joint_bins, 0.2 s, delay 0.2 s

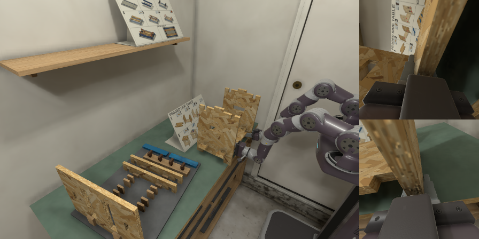R joints 1 68 67 38 0 -68 0, 576 -202 833, 96 -2 -27, -2 -100 0, 23. L joints -21 85 35 52 21 -83 -90, 611 57 879, 100 -2 0, 0 -4 -100, 23. Torso joints 815. Base. Camera 267 1043 1678, 52 -68 -52, -80 -60 0

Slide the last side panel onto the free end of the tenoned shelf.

120 128 127 128 136 128 127 33 128 128 128 128 128 128 128 0 128 128 128 128
